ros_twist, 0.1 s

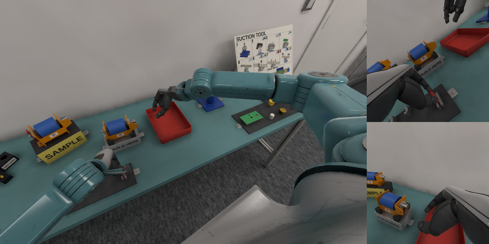R 543 -200 151, 6 57 -82, 99 -11 0, 15, tips 15 26 124, 15 68 126, 6 43 75. L 446 3 60, -2 -18 -98, -99 11 0, 4, tips 15 -34 125, 15 -61 125, 6 -44 73. Base. Head -33 48. Camera 112 -43 584, 57 -36 -74, -54 -84 0

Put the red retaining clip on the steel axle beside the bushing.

right_twist: {linear: {x: 0.000, y: 0.000, z: 0.000}, angular: {x: 0.00, y: 0.00, z: 0.00}}
right_gripper: {position: 0.015}
right_thumb: {thumb_x: 0.000, thumb_y: 0.000, thumb_z: 0.000}
right_index: {index_x: 0.000, index_y: 0.000, index_z: 0.000}
right_middle: {middle_x: 0.000, middle_y: 0.000, middle_z: 0.000}
left_twist: {linear: {x: -0.003, y: -0.002, z: 0.012}, angular: {x: 0.00, y: 0.00, z: 0.00}}
left_gripper: {position: 0.000}
left_thumb: {thumb_x: 0.000, thumb_y: 0.000, thumb_z: 0.000}
left_index: {index_x: 0.000, index_y: 0.000, index_z: 0.000}
left_middle: {middle_x: 0.000, middle_y: -0.002, middle_z: -0.015}
cmd_vel: {linear: {x: 0.000, y: 0.000}, angular: {z: 0.00}}
head: {pan: 0.00, tilt: 0.00}
